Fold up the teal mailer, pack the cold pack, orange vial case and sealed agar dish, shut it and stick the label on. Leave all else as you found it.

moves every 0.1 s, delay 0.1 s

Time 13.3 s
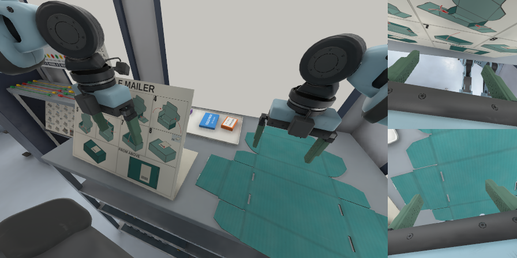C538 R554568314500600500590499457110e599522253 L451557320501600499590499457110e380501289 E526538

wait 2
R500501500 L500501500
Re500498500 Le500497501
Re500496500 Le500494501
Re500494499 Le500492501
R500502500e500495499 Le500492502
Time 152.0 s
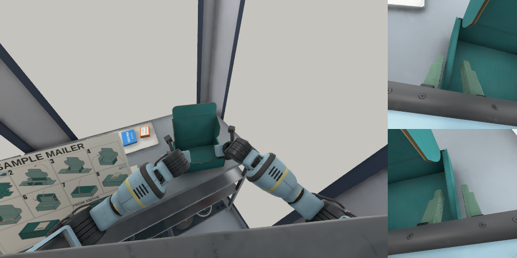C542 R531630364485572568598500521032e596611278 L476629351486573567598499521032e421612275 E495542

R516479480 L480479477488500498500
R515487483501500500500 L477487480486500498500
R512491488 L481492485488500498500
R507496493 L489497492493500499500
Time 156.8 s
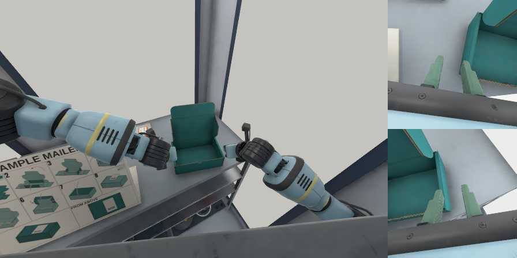C542 R538623356485571569598500521032e604609274 L464621341488585552597499524032e407534301 E495542

L494500497500497500500 B501504486
L493500496500497500500 B501505484
L492500495500497500500 B500506483
L491500495500496500500 B500506481
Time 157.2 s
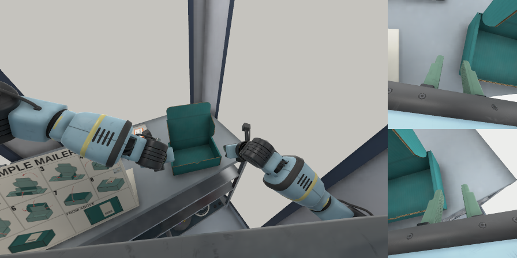C542 R538623356485571569598500521032e604608274 L461621339486585551596499528032e405534300 E495542

L490500494500496500500 B501506480
L491500494500496500500 B501506479
L491501494500495500500e497497498 B501507478
L490500493500495500500 B501507477
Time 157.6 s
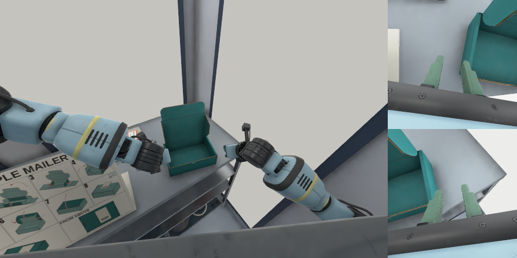C542 R538623356485571569598500521032e604608274 L457622336482585550594499534032e403534299 E495542

L489499493500495500500 B501507476
L489501493500495500500 B501507476
L490501492500495500500 B501508477
L490500492500495500500 B502508477
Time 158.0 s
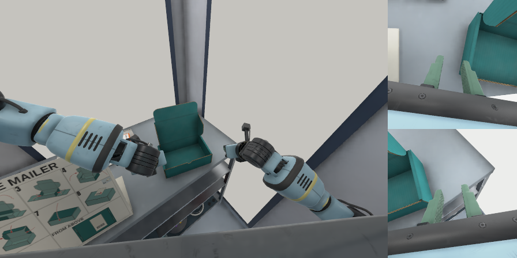C542 R538623356485571569598500521032e604608274 L453621333479585549591499541032e400534298 E495542

L490500492499495500500 B502507477
L491500492499496501500 B501507477
L492500493500496500500 B501507477
L492500492500496500500 B501507478
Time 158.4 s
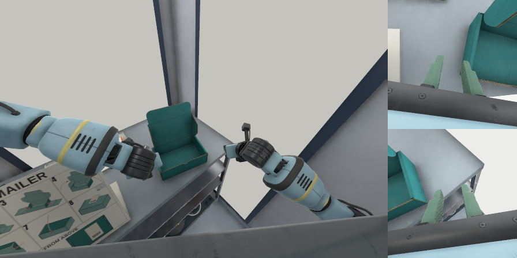C542 R538623356485571569598500521032e604608274 L449621329475585547588500547032e397534297 E495542

L491500492500496500500 B501506479
L493500493500496500500 B501506481
L494500494500496500500e499498499 B501506482
L494500494500496500500 B500505484
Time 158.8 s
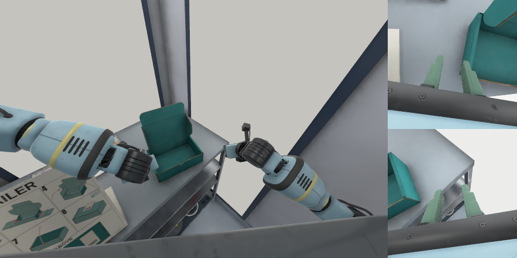C542 R538623356485571569598500521032e604609274 L445621326472585545585500553032e396534296 E495542

L495500494500497500500 B500504485
L495500495500497500500 B501504487
L496500496 B501504488
L497500497500498500500 B500503491
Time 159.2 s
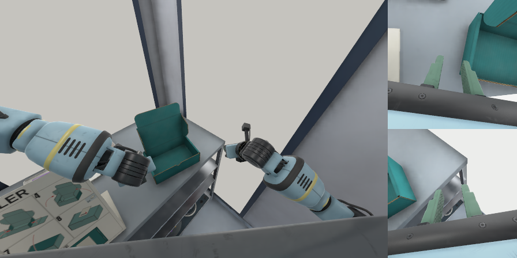C542 R538623356485571569598500521032e604608274 L443621324471585544583500556032e394534295 E495542

L498500497 B500502493
L499500497 B500501495
L499500499 B500501497
hold
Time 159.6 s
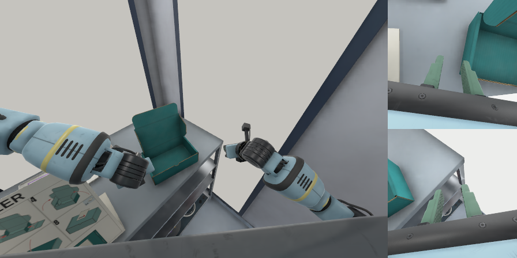C542 R538623356485571569598500521032e604609274 L443621323470585544582500557032e394534295 E495542

hold
hold
hold
L493501499496500497540e484505491
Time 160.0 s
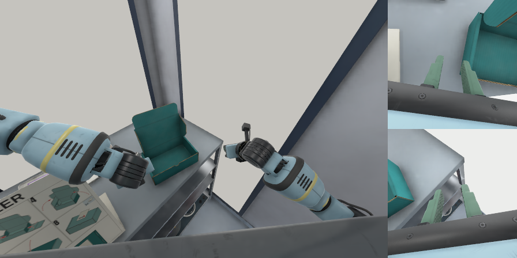C542 R538623356485571569598500521032e604609274 L443621323470585544582500557032e394534295 E495542

L485502497492500495540e469510481
L476503497488499492540
L471503499487499491540
L468503507488498492532
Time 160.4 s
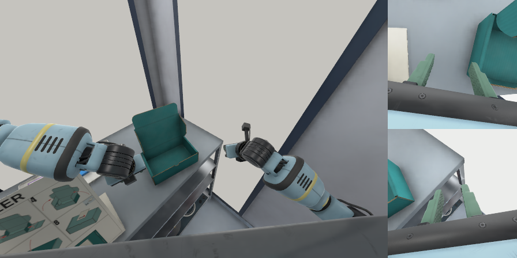C542 R538623356485571569598500521032e604608274 L432623322481594527581500558077e380537285 E495542

L466502516491498494500
L465501526495497497500
L463502534498495500500
L463502537500495501500e499501499
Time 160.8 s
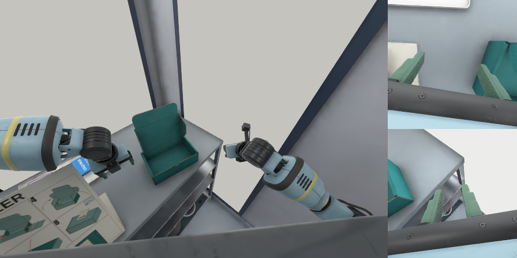C542 R538623356485571569598500521032e604609274 L418623332484597520578500562093e373538278 E495542

L463501536500496500500e500500501
L460501532500495500500
L457502526500495501500
L452500518501495501500
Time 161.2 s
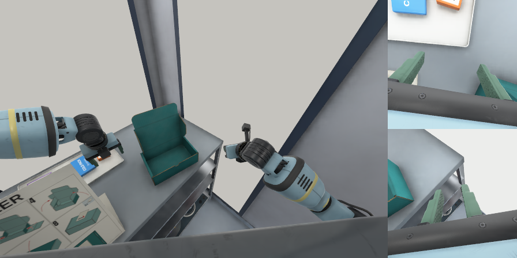C542 R538623355485571569598500521032e604609274 L401624345483597519574500567093e372539277 E495542

L449501510501495500500e488511485
L447502504500495500500e487512483
L447502501500495501500e489508485
L448504500500496501500e491506488
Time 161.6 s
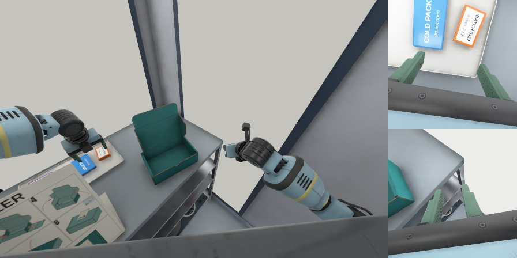C542 R538623356485571569598500521032e604609274 L378625348481597517568500573093e367543271 E495542

L451506500500496500500e493506491
L461511500500497500500e497507496
L474516500
L487511501
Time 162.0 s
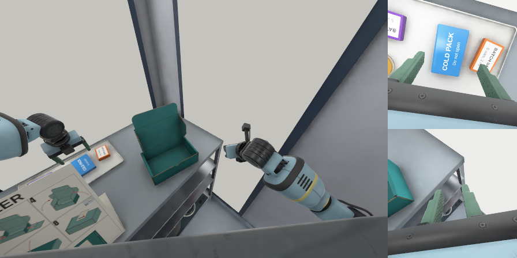C542 R538623356485571569598500521032e604609274 L360630348481597517566500576093e365546268 E495542

hold
hold
hold
hold
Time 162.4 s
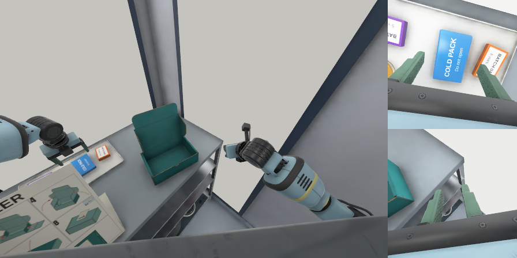C542 R538623356485571569598500521032e604609274 L360630348481597517566500575093e365547268 E495542

hold
L501509500
L501518500500499500500
L501525500
L501527500500499500500
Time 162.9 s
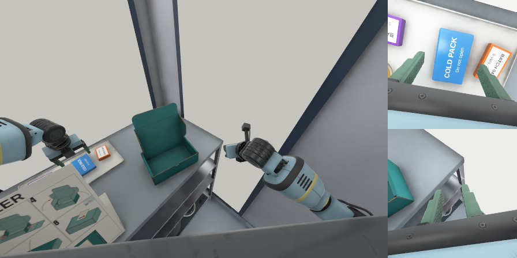C542 R538623356485571569598500521032e604609274 L360637348480597517565500576093e366550270 E495542

L501526500
L500522500
L500517500
L500512500
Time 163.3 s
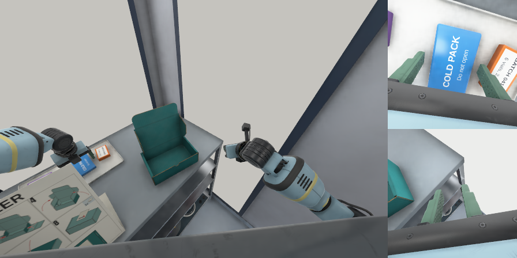C542 R538623356485571569598500521032e604609274 L360646348480597516564500577093e369555273 E495542

L500506500
hold
hold
hold
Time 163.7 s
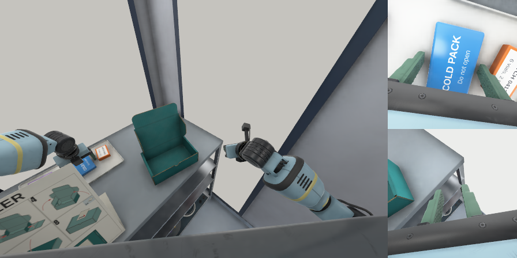C542 R538623356485571569598500521032e604609274 L360647349480597517565500576093e368555273 E495542

L500501500
L500498500e501495501
hold
hold
